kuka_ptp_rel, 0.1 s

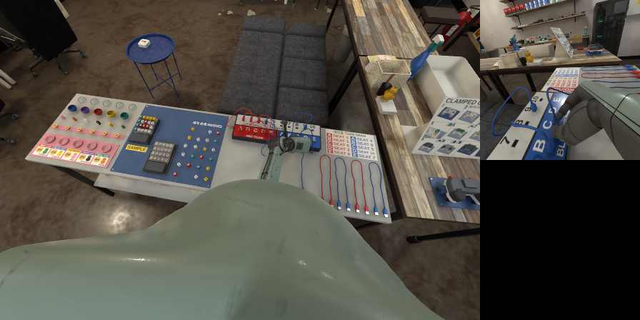R joints 5 16 69 -43 -50 118, 728 -160 59, 67 3 -74, 1 -100 -4, 3, tips 19 41 149, 22 72 150, 8 55 75, -13 52 67. Torso joints 690. Base. Camera 92 15 921, 45 11 -88, 23 -97 0

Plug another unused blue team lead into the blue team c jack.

PTP_REL {A1 -0.03, A2 -0.25, A3 0.86, A4 -0.32, A5 -0.07, A6 -0.90}
GRIP(5.3)
SET_thumb({thumb_x -0.1, thumb_y -1.3, thumb_z 0.0})
SET_index({index_x -0.1, index_y 2.1, index_z -0.2})
